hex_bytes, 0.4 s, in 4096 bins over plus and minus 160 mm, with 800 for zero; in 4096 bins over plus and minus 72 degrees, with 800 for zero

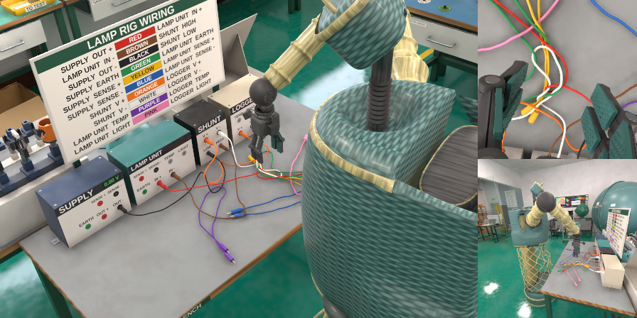R 1 1164 1504, 0 100 -1, -81 0 -59, 72. Base. Camera 2064, -5 62 78, 100 8 0

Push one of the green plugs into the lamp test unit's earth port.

9A44B57FF80F7F44775C1800800800
